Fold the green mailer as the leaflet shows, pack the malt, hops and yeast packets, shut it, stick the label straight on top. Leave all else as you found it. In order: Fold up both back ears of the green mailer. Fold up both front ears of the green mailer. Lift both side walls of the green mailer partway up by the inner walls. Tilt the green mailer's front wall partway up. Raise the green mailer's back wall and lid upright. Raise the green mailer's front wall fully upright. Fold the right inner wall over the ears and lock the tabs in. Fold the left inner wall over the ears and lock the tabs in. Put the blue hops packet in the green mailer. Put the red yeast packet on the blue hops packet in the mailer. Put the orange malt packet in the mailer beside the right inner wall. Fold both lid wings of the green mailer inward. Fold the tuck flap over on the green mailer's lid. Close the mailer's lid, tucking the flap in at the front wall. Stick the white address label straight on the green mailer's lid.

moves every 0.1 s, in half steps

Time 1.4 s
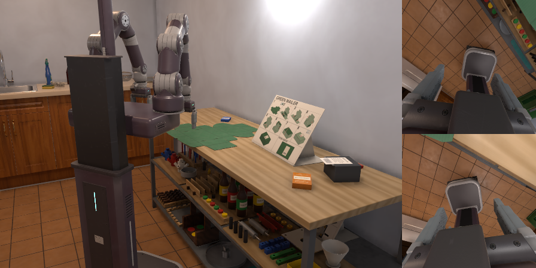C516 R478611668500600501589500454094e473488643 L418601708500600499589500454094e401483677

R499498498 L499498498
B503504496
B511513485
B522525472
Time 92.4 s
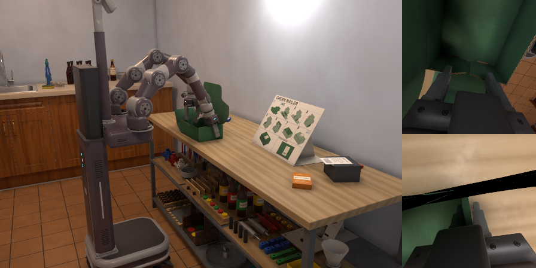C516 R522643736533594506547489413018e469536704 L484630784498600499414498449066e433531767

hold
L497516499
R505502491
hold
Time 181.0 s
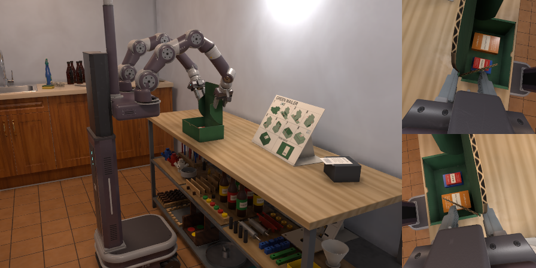C516 R525600743482582554591493541047e489504695 L502601788531582451411506454040e439508790

R514482462489498494538 L492496506505500502508
R518460449487502484500 L483488522507500501500
R514442451486506476500 L480486534510500502506
R510434461485506469500 L477486544515500505500
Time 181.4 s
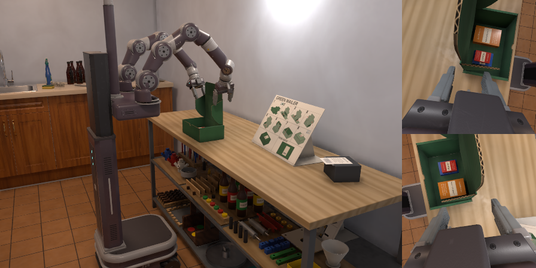C516 R529591733495589546591485540085e483496691 L499599794530585457411507454054e437506790

R505428474486506467500 L482492551520498507500
R496422495485508465500 L491502556524498505500
R487422516484508466500 L499512555526498505506
R477422540484508467500 L508520546523498503500
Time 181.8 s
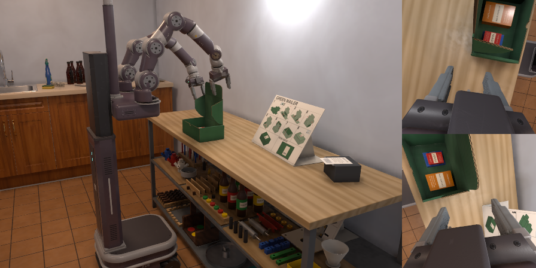C516 R528574734522591535586465537085e465484689 L498600805526592472412512455060e436505791

R470430558485506469500 L517524536517498504500
R465454573488506470500 L526528531514498503500
R466478585489506474500 L529530527512498502500
R466498592492504480500 L528530525509498501500
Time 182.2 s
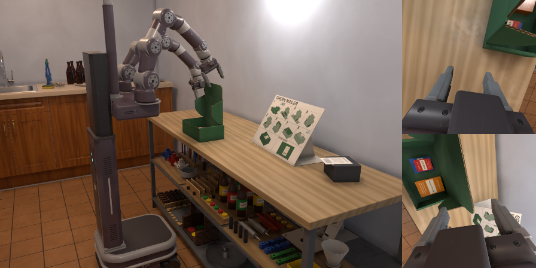C516 R520565752542587525579451537085e453480694 L503607812524595481412514455060e441511793

R469510587495504483500 L526528522509498501500
R479510550498502490500 L515516511
R492502512500502496500 L505502502504500498500
L498496496
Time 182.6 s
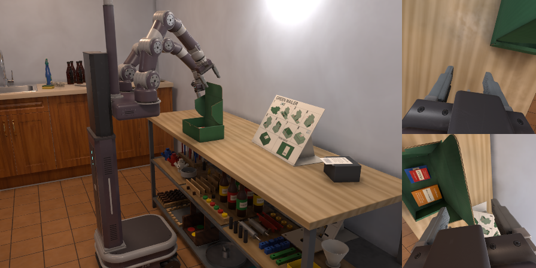C516 R517567761548584523576446537085e452482701 L507610815524596485412515455060e444515794

hold
R503504497
R515524505
R527544508
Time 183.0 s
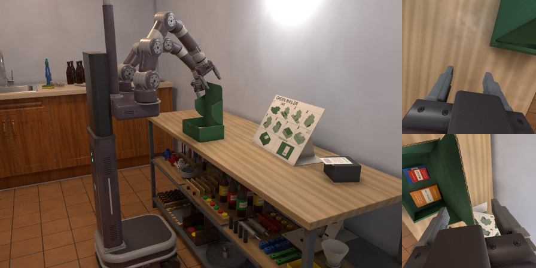C516 R519571762548585523576447537085e453483702 L506610815525596485412516455060e444515794

R534552510
R536552509
R534552508
R528550506500502500482
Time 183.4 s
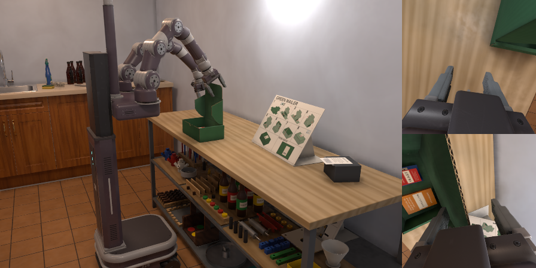C516 R527583765548585523576447537085e462490709 L506610815525596485412516455060e444514794

R508534499
R485520491502500499466
R475512487
R474514485500500500470
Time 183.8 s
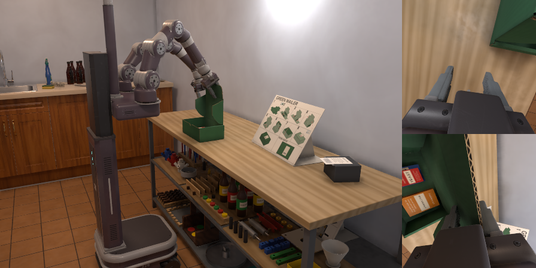C516 R524588763548585523576447536027e462493710 L506610815525596485412516455060e444514793

R479516487
R485512491
R497506497
R510498502498500501540
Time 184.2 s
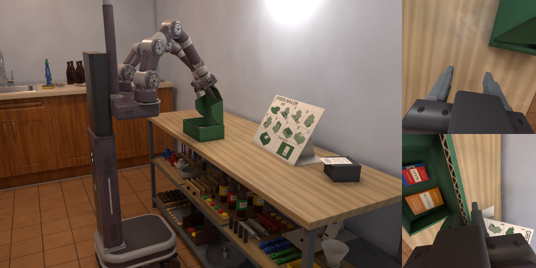C516 R522589762547585523577448537013e461493710 L506610815525596485412516455060e444515794

R523490508497500503500
R533482512496502506540
R533480512495500509533
R526486511495500513533
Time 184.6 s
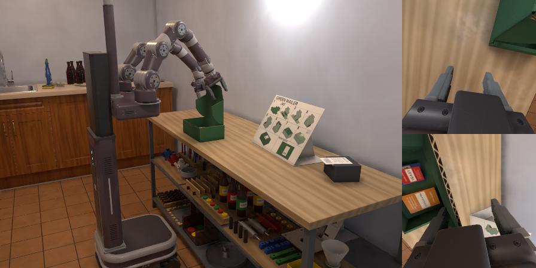C516 R529586765542589519580454538094e466493712 L506610815525596485412516455060e444515793

R516500507491500521500
R503514501489500526500
R479522491493500516500
R462526481501500502500
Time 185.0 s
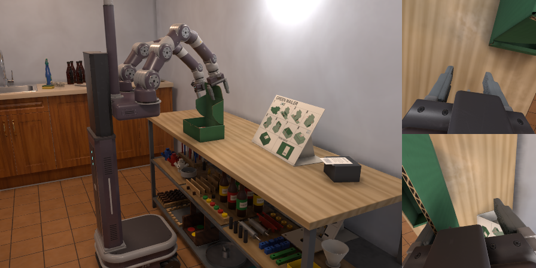C516 R528589765529595514586468540094e470497715 L507610815525596485412515455060e444514793

R453538476500500496500
R458554476500500496500
R470564484
R480568489
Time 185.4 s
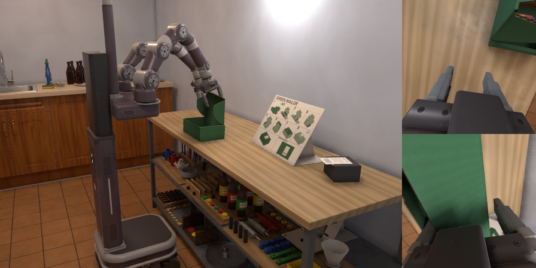C516 R520600761531594515585466540094e468497715 L506610815525596485412516455060e444515794

R491568493
R497556497
R496510495
R497456497
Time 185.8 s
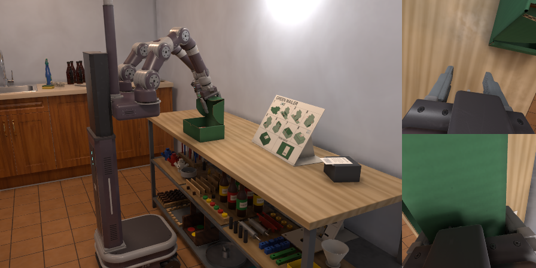C516 R519606760531594515585466540094e470501718 L506610815525596485412515455060e444515794

R499424498
R500412500
R491408495499500503500
R481408491
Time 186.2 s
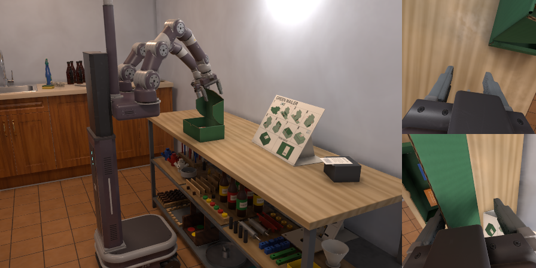C516 R518587760530594514585467540094e464492711 L506610815525596485412515455060e444514793

R476408490500500504500
R481410495504500505486
R504434516515500505500
R524462531524500505500
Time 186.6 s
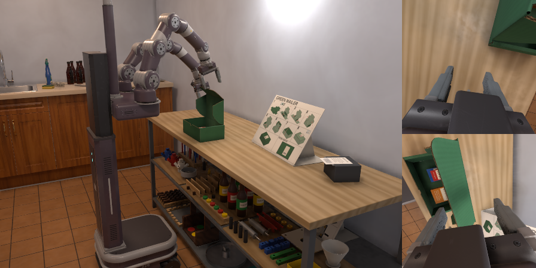C516 R516572761527594519586467539094e459485704 L506610815525596485412516455060e444515794

R523482523517500504500
R508494508507500501500
hold
R497496497
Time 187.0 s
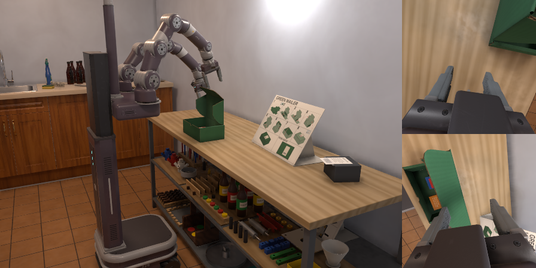C516 R519570764525593527587466536080e460485704 L506610815525596485412515455060e444514793

hold
hold
hold
hold
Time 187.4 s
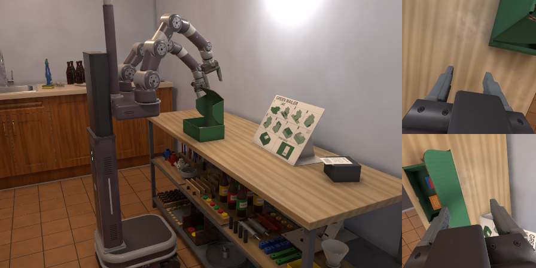C516 R519570764525593526587466536080e460485704 L506610815525596485412515455060e444515794

R497498497
R494498496
R496498495
hold
hold
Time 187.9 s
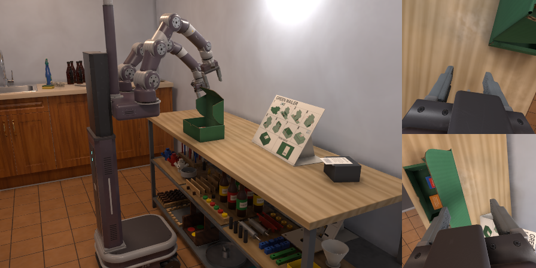C516 R518570764525593527587466536080e460485704 L506610815525596485412516455060e444514794

hold
R505512502
R510524504500502500500
R504528500
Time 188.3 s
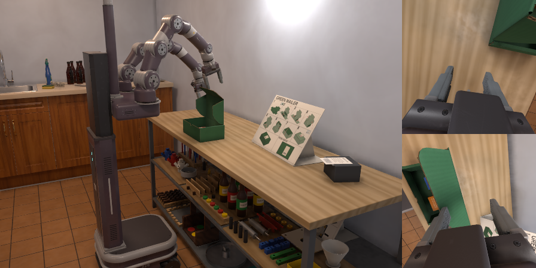C516 R520573764525593526587466535080e462486705 L506610815525596485412516455060e444515794

R491528493499500503500
R478528489498498505500
R473528487498498505500
R472530485497500508500
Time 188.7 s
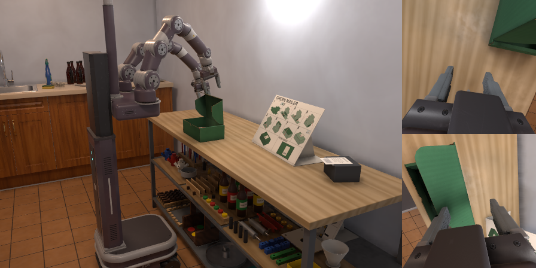C516 R516580762521595525588471537080e462487706 L506610815525596485412516455060e444514793

R472532484497500508500
R470532484497498508500
R465534482495498509500
R464534480495498509500
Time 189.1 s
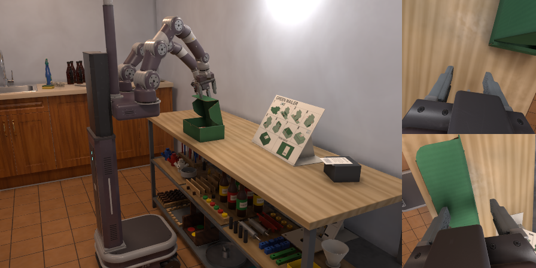C516 R509588759515597522590478538080e463488707 L506610815525596485412516455060e444515794

R462536481497498508500
R464536480497498508500
R465534482495498509500 L503500492
R473530487496498506500 L526508468
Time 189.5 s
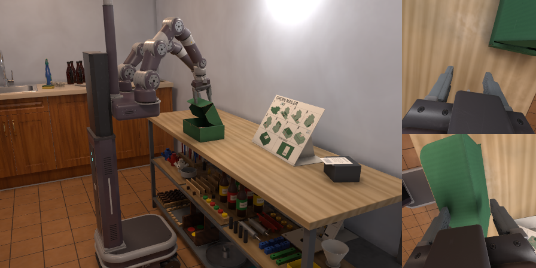C516 R501595756508598519590485540080e463490708 L508610813525596485412516455060e444515793

R483524490498500505500 L550518438
R487520490500500504500 L560522425
R487520490500498504500 L559522424500500500500
R486520493497498503500 L554524421499500503500
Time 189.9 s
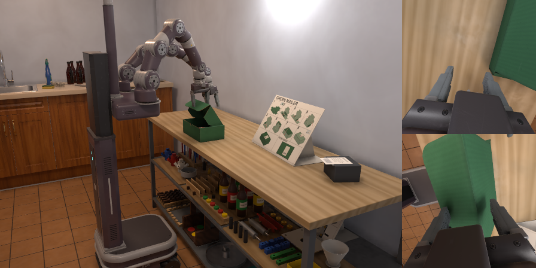C516 R498600754505598518591488541080e464491710 L519615800524596485412515455060e452520786

R489518494497500503500 L548526422497502503500
R490518496499500503500 L542528424496502506500
R491518495 L538530424496502506500
R491518495499500503500 L532536431496502506500
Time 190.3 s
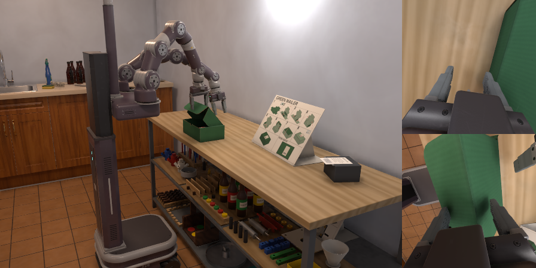C516 R496604753502599516591491541080e465493711 L530622781518597482411509456060e460530778

R491518495 L523544441
R492518497499498503500 L512550456498500501500
R492516497 L504548472
R495510498500500500500 L498530486
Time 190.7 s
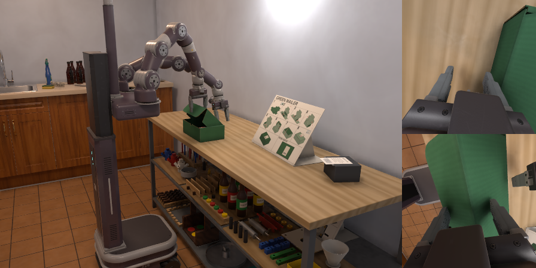C516 R495608752500599515591494542080e466495713 L532633773516597481410507456060e464541773

R497502499
hold
L498498501
hold
R500504500500500500500 L490500498
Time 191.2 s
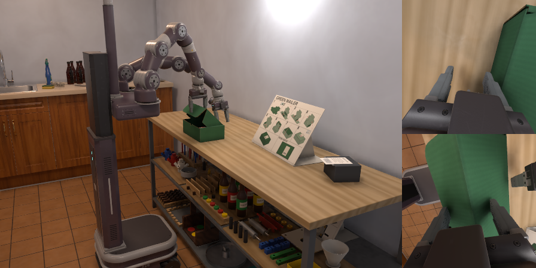C516 R495608752500599515591494541080e466495713 L532633772517597481410507456060e464541773

R503510501 L484502493
R503512501500500500500 L481502491
R505514502 L482500492
R513518505500498500500 L490500496
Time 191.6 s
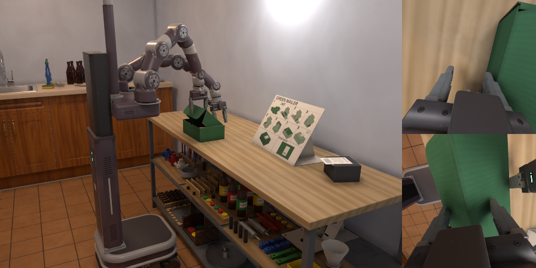C516 R495611753499599515591495541081e468497714 L529634771517597481410508456059e463538772

R519520509 L492500497
R522520511
R519520509
R508524503503500497500
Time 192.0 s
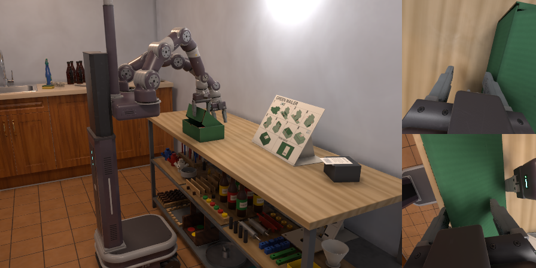C516 R500616755498599514591495542081e472502717 L529634771517597481410507456059e463538772

R495528498504502494500
R482530494507502486500
R476532490508502482500
R475528487
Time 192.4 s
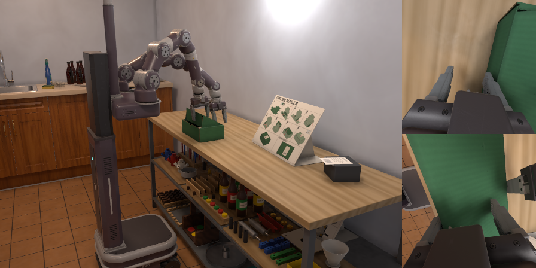C516 R498621754509598519590483540082e470504718 L528634771517597481410507456060e463538772

R475524487499502503512
R478524489496500510500 L500498500
R481526491493500514500
R491522495495500513500
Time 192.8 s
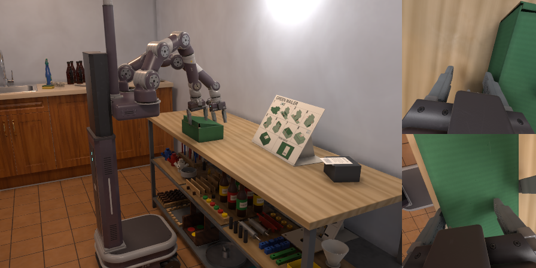C516 R495626752507598518590487541094e471507719 L528634771517597481410507456060e463538772

R494520496498500510500
R497522497
R497524497
hold
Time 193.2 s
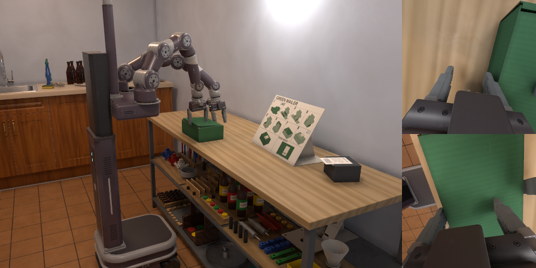C516 R494627752501599516591492541094e473508720 L528634771517597481410507456060e463538772

hold
hold
hold
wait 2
L501498497
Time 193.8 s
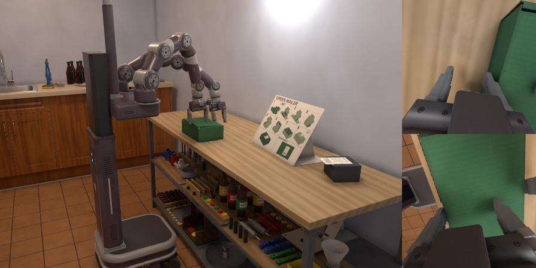C516 R494627752500599515591493541094e473508720 L528634771517597481410507456060e463538772

L502498495
hold
L499498498
hold
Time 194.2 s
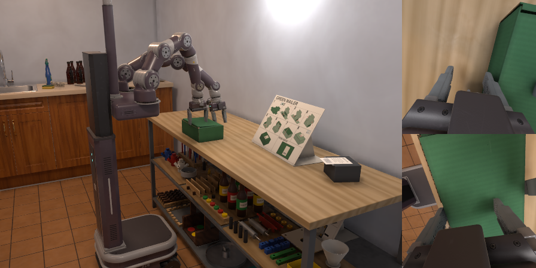C516 R494627752500599515591493541094e473508720 L528634770517597481410507456060e463538772

L500494500
R497516499 L503476507
R497510499 L502454514
R497504499 L488434522500496500500
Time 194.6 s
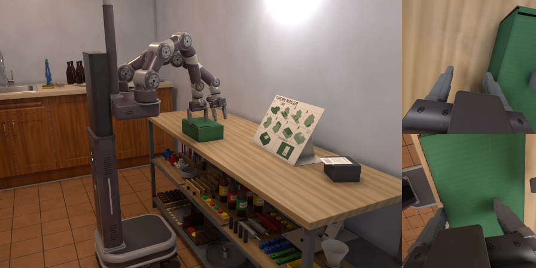C516 R494627752500599515591493541094e473508720 L529627773517597481411507456060e462535773

R497498499 L468426528501492502470
R497492499 L455436532501482502500
R497486499 L449458534499470503500
R499484498 L450474531500466504500
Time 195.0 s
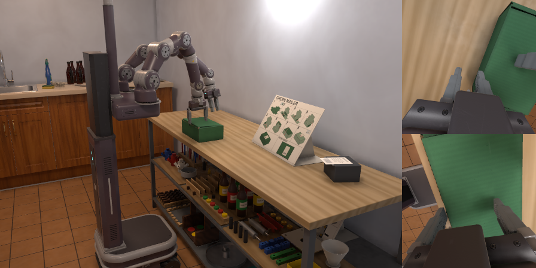C516 R494625752502599516591491541094e471507719 L519615780519597484419506441030e455519776

R499484498 L456486529502466504500
R502484499 L459492528502466504500
R501486497 L459494528502466504500
R500486496 L459494526502466504500
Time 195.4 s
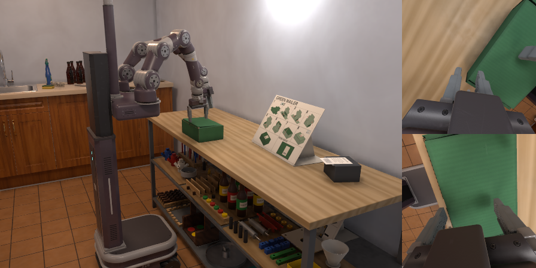C516 R495622752502599517591491541094e471504718 L510613787520597490438505422030e449512777

R504482494498500501460 L461494525502466504500
R508480492500500500460 L459494526502466504500
R511478489500500500460 L461492525501466502500
R510478487500500500478 L461492525501468502500
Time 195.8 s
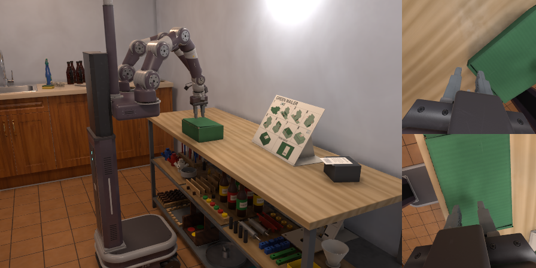C516 R497617750502599516591491541032e470501715 L502612793521598496460505408030e444507778

R512478488 L459494526502466504500
R514480488 L459494526502466504500
R514480488 L461492527501466502500
R512478488 L461492527501466502500
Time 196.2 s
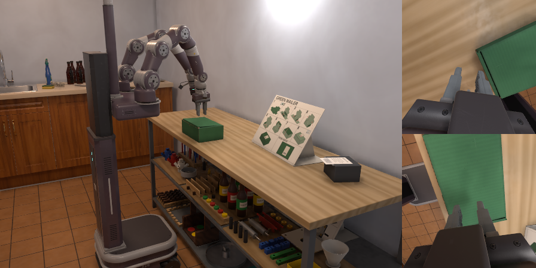C516 R500613748502599516591491541032e470498712 L493611799519598502485505401030e439503780

R512478488 L459494526502466504500
R512480488 L459494526502468504500
R512482486 L464494523502470504500
R507488491 L477496514501480502500
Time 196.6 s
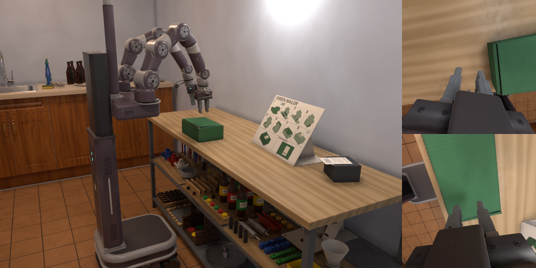C516 R503609745502599516591491541032e470496709 L485610805516598507509506401030e435500781

R501494497
hold
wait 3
L497498499
L496498500
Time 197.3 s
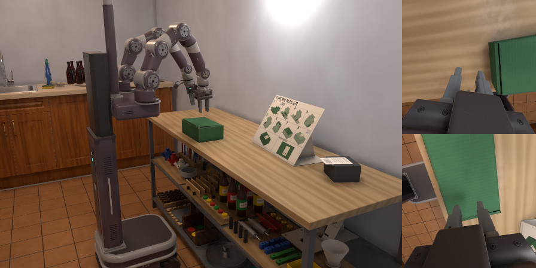C516 R503608745502599516591491541032e470496708 L485610805516598507510506401030e435500781

hold
hold
hold
R476518505491498504468
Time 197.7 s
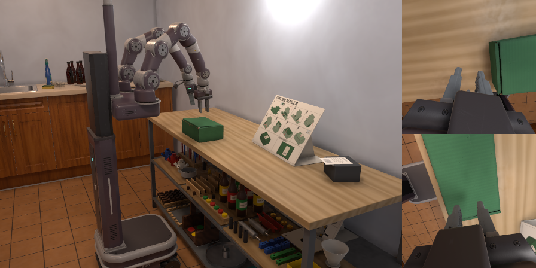C516 R502609745502599515591492541032e470496708 L485610805516598507510506401030e435500781

R454538510482498508500
R447544513479500507500
R450542514481500506500
R459538510487498505500
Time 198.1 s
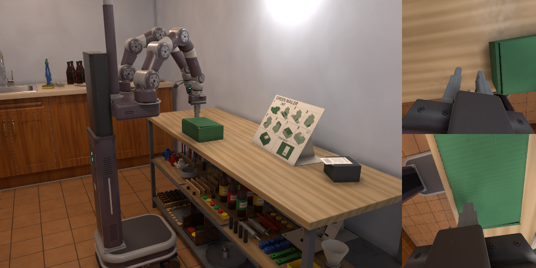C516 R493618748497600502591502542000e469502718 L485610805516598507510506401030e435500781

R470532506493498503500
R479526502496500502500
R487520501
R491512499
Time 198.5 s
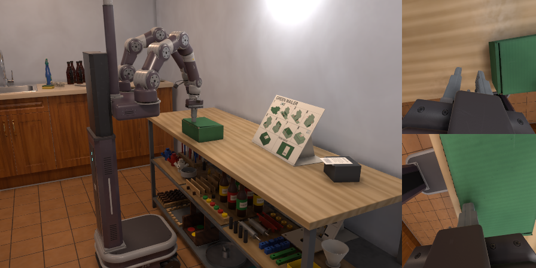C516 R487625749495600497590505543000e469507723 L485610805516598507510506401030e435500781

hold
R499498498
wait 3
R500498500
hold
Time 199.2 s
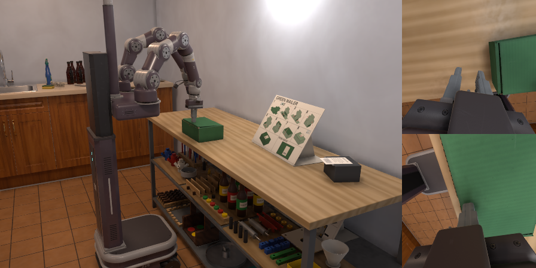C516 R488625750495600498590505543000e469507723 L485610805516598507510506401030e435500781

hold
R499498498
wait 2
R499502498
R499506498
R499510498
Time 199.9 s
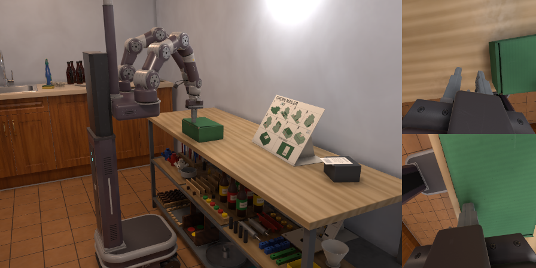C516 R488625750495600498590505543000e469507724 L485610805516598507510506401030e435500781

R499510498
R499510498
R499510498
R499508498
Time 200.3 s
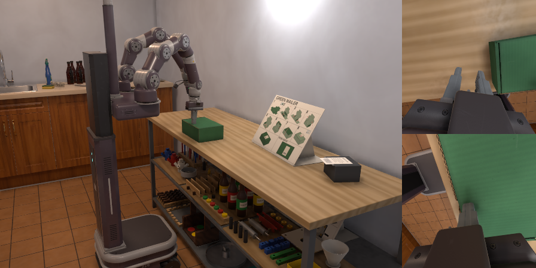C516 R488628750495600498590505543000e470509725 L485610805516598507510506401030e435500781

R499506498
R499506498
R499508498
hold
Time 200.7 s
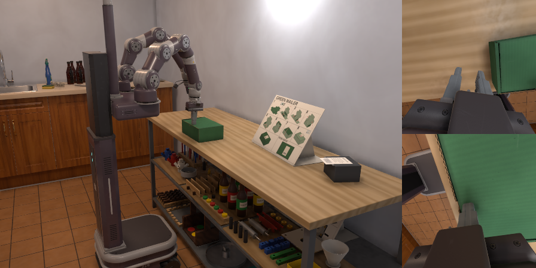C516 R488628750496600498590505543000e470510725 L484610805516598507510506401030e435500781

hold
R499496498
R499492498
R499488498
